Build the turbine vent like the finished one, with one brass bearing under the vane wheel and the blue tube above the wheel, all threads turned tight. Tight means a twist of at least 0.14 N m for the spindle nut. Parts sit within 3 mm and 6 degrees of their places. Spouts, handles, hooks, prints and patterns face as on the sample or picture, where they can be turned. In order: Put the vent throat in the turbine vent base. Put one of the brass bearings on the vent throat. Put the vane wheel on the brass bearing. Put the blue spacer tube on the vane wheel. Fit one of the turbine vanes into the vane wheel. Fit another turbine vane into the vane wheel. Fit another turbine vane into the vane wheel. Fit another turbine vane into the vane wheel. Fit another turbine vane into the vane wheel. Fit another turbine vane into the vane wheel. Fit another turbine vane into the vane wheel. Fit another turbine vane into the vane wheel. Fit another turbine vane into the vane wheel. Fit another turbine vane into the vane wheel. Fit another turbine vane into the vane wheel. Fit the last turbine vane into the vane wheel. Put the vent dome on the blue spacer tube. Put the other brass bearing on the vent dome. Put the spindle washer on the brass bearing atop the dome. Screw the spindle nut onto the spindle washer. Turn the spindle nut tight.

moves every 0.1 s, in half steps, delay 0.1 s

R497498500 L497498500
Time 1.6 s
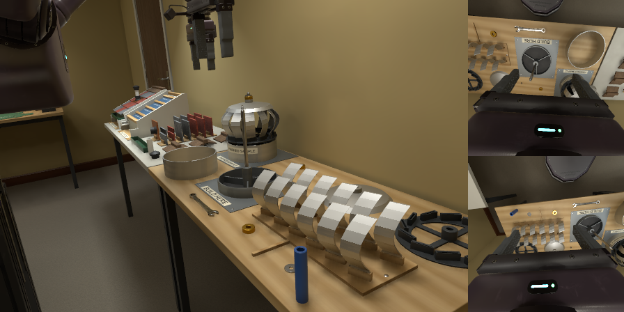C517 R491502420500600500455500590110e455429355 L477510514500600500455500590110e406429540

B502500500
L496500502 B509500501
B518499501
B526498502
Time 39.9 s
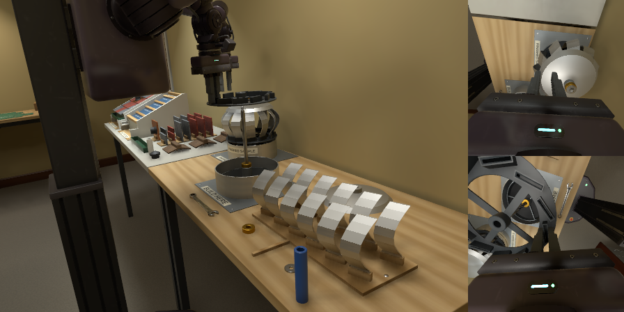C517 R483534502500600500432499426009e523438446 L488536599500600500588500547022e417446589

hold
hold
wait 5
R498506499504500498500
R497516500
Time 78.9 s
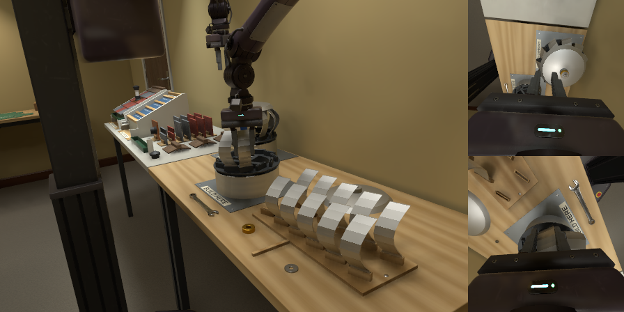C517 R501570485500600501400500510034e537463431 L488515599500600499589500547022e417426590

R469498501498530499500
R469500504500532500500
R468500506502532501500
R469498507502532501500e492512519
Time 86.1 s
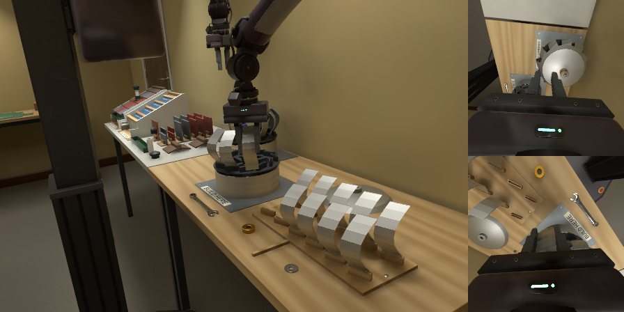C517 R504562474500600501401500512034e537461416 L488515599500600500589500547022e417426590

R490502558499478502500
R495512542
R499510524
R499506507
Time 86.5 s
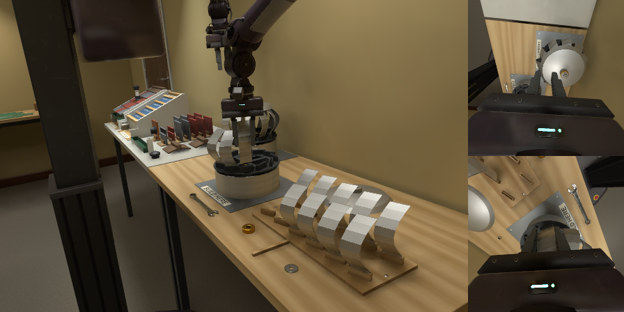C517 R502563485499600500400499502034e537463427 L488515600500600499588501547022e417426590

hold
R500500497
hold
hold
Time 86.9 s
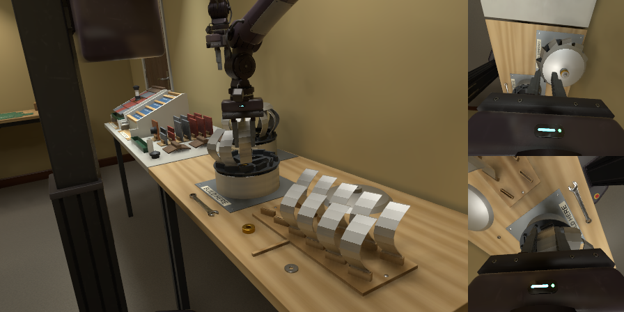C517 R502564485499600500400499502034e537463427 L488515599500600500589500547022e417426590

hold
hold
hold
R499498494
R499498494
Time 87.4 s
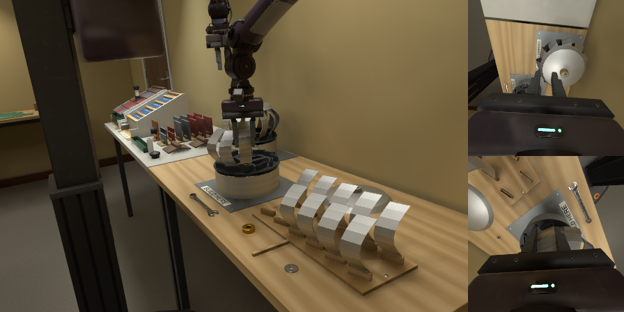C517 R502564485499600500400499503034e537463427 L488515599500600499589500547022e417426590

hold
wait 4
R498500496
R498504496501498498500
R497508498
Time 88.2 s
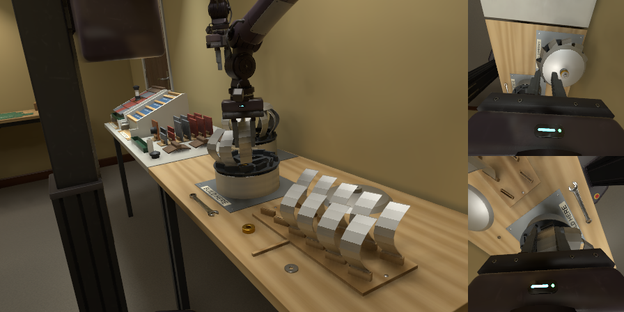C517 R502564485499600500400499502034e537463427 L488515599500600499589500547022e417426590

R497508498
R498508499
R500510497
R500510497
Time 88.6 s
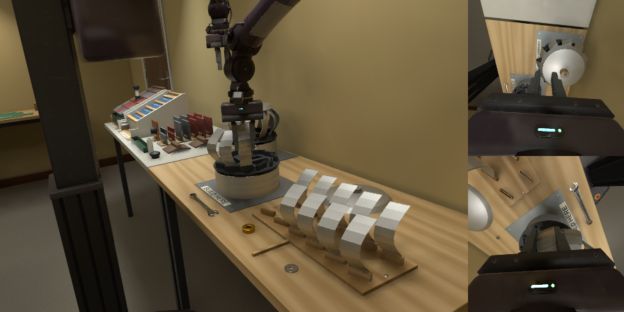C517 R502566485500600501400500502034e537465427 L488515599500600499589500547022e417426590

R500508497
R500508497
R500508497
R500508497
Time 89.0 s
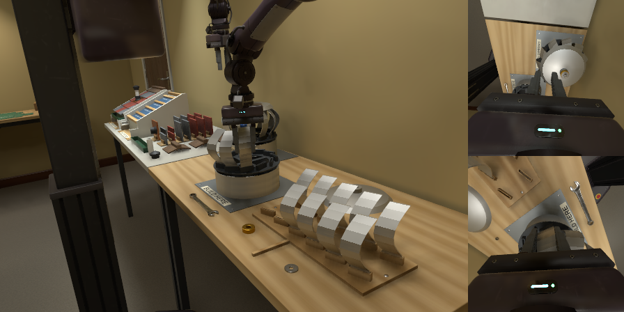C517 R502568485500600501400500502034e537466427 L488515599500600499589500547022e417426590

R498508496
R498506496
hold
R500500497
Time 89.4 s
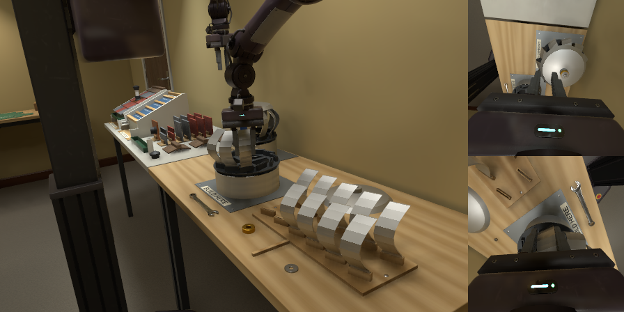C517 R502570485500600501400500502034e536467428 L488515599500600499589500547022e417426590

hold
hold
R491500498500508500500
R481500498500518500500
R472498501500526500500
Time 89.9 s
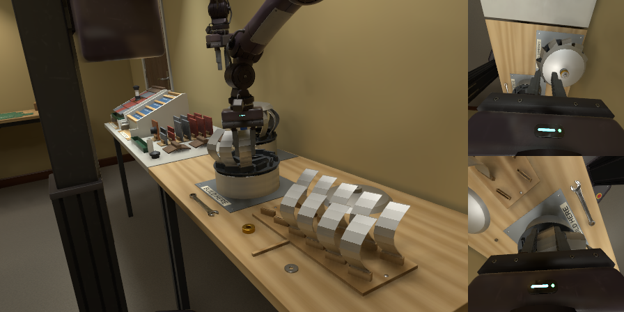C517 R501570485500600501400500506034e536468428 L488515599500600499589500547022e417426590

R468498503500532500500
R468500506500534500500e495514519
R468500506502532501500e494510521
R468498508502532501500
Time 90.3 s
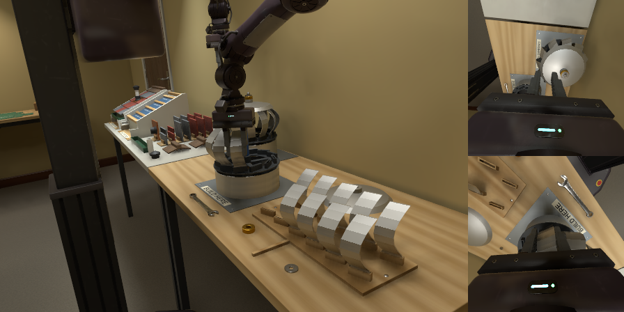C517 R495570486500600501405500530034e535471432 L488515599500600500589500547022e417426590

R470498510500532500500
R475500509500528500500
R481500505500522500510
R489500501502512501508
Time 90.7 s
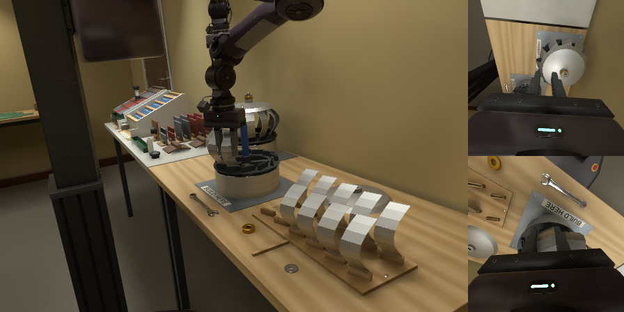C517 R489570488501600501414500551034e533474436 L488515599500600499589500547022e417426590

R496498499
hold
hold
hold
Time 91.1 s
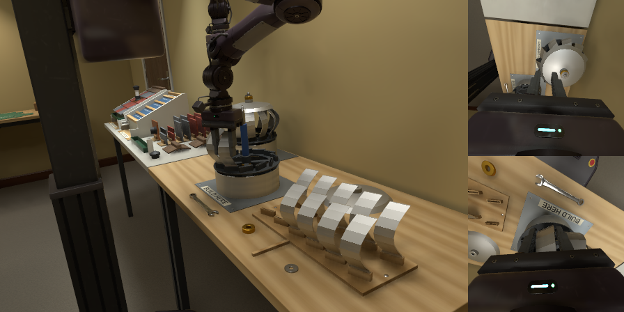C517 R488570489500600501415500553042e533475436 L488515599500600500589500547022e417426590

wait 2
R500500497
R500498497500500500503
R500488497
R500472497
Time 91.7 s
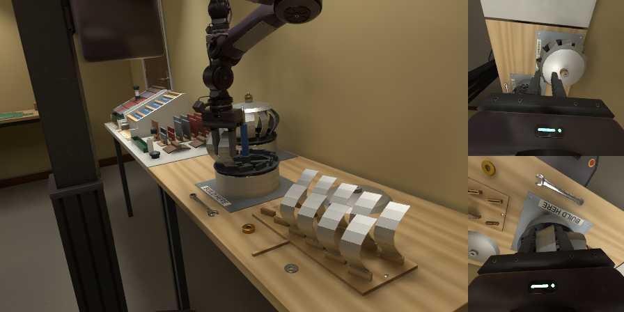C517 R488570489500600501415500553042e533474436 L488515599500600499589500547022e417426590

R500448497e507462508
R498432499e511434516
R498432499e508428516
R499444494e504438508
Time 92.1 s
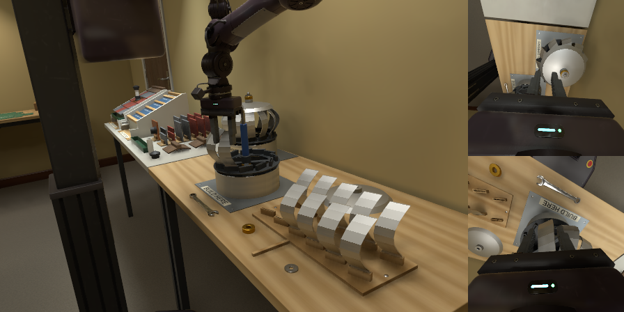C517 R488558489500600502415500553045e535462438 L488515599500600499589500547022e417426590

R508466486500504500500e505458491
R523486477500508500503e507484468
R542502462500514500500e510498442
R558512444501518498500e512496416
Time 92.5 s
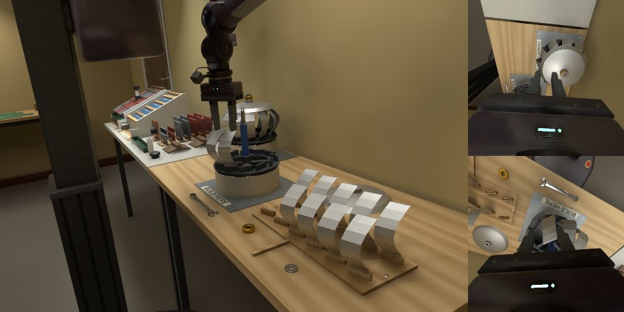C517 R492551486501600501418500557045e537457431 L488515600500600499588500547022e417426590

R573524432503522500500
R579532427503526500500
R582540424502528497500
R580540426502528497500e479506400
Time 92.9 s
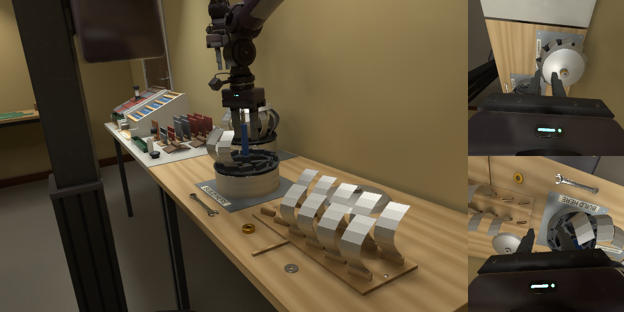C517 R508558471501600503429499571048e536458406 L489515599500600499589500547022e417426590

R580540426501526498500e475502408
R579538427503526500500e470504418
R571534434503524500500e472504435
R560528445502520497500e478502453
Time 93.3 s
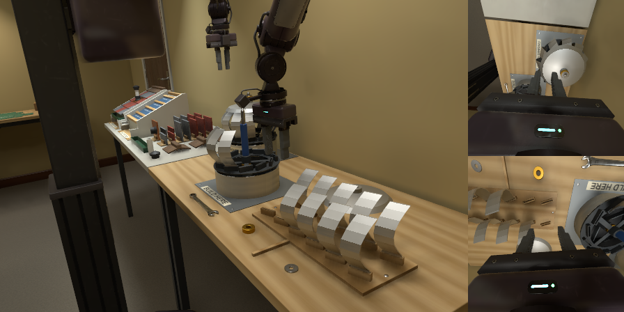C517 R526567455503600504445498584048e530459388 L488515599500600499588501547022e417426590

R539520462501512498500
R523510477500508500500
R510502490
R501500498
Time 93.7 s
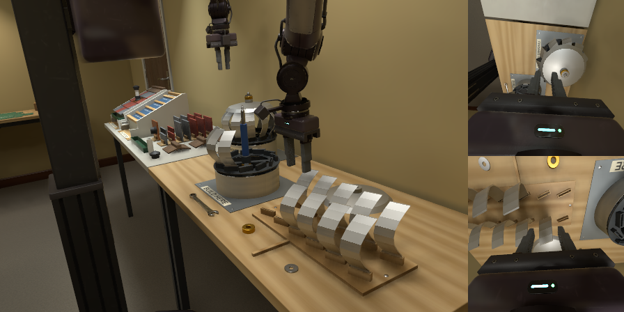C517 R534570448504600504453498588048e528459383 L488515599500600500589500547022e417426590

hold
hold
hold
hold
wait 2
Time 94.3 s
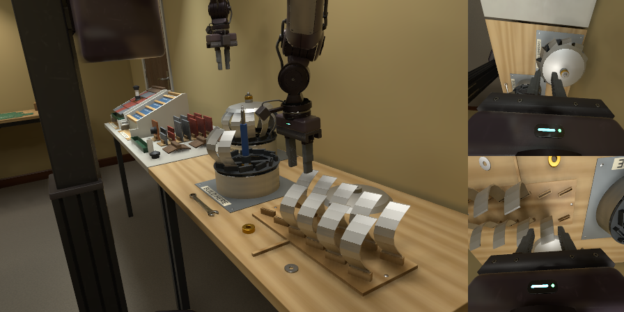C517 R534571448504600504453498588048e528459384 L488515599500600500589500547022e417426590

R497498500
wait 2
R498500499
hold
R498504499
R498512499501500498500
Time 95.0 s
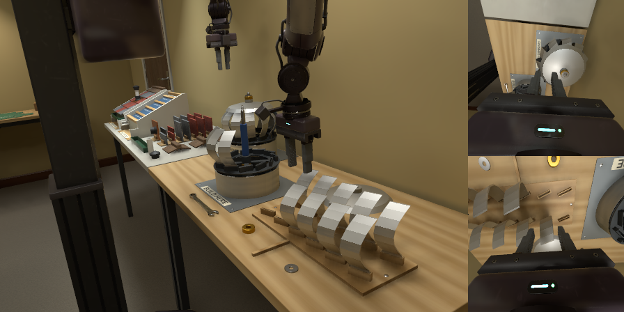C517 R534571448504600504453498588048e528459384 L488515599500600500589500547022e417426590

R497530500
R499550502
R502560501
R502564501e511528531
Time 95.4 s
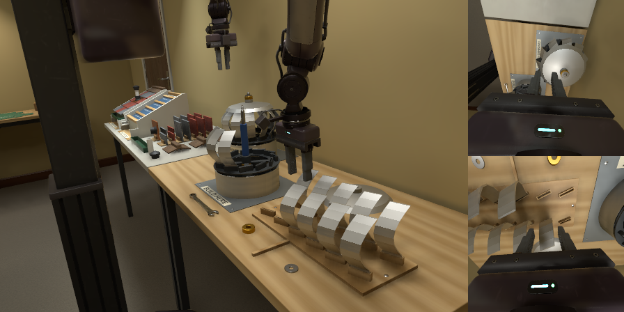C517 R534579449504600504453498588048e529464387 L488515599500600500588500547022e417426590

R500554503501500498474e510524530
R499534502e505518519
R498518499e503510512
hold
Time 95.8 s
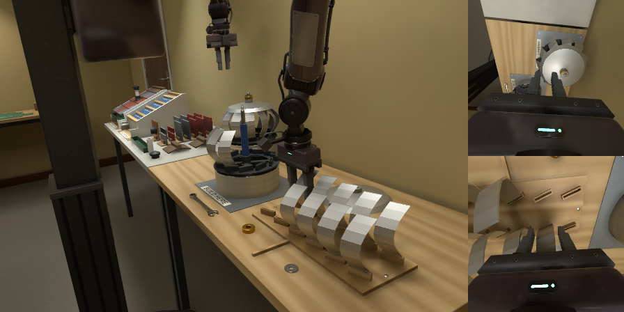C517 R535590450505600505453498588048e531468392 L488515599500600500589500547022e417426590

hold
hold
hold
hold
hold
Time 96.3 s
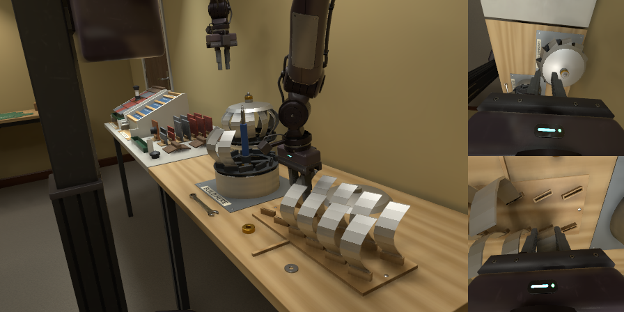C517 R535590449505600505453498588034e531468392 L488515599500600500589500547022e417426590

R497488498
R496476499
R489464504499492502500
R476458514499482502500
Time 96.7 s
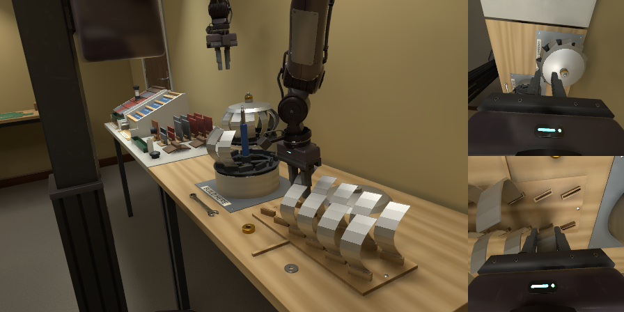C517 R534585450505600504451498587034e530466390 L489515599500600500589500547022e417426590

R458456531497466500500
R444454546497450500500
R434450555496442499500e524482557
R431448560496436499500e526478574
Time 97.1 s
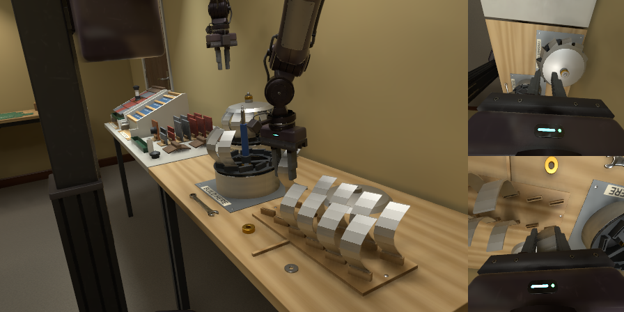C517 R523575459503600504424500565034e533462397 L488515599500600500588500547022e417426590

R427448562496434499500e524480584
R425448561497436500500e517484586
R433452554497440500500e512484583
R444460550497448500500e505486582
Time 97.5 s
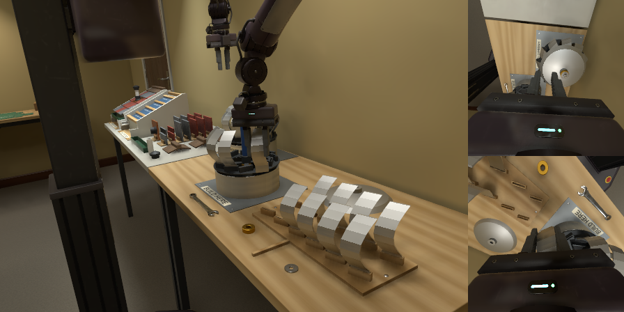C517 R507564473502600502402502522034e538458415 L488515599500600500588500547022e417426590

R461482551499466502500e501494574
R478502551499482502500
R492510539502492501500
R497512523
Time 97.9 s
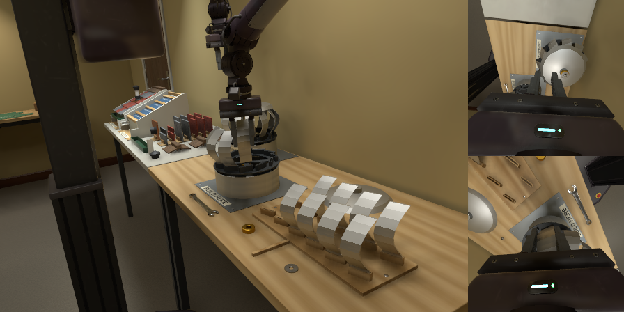C517 R502563484501600501400501504034e537458429 L488515600500600499589500547022e417426590

R500508510
R500502500500500500500
R500498497
hold
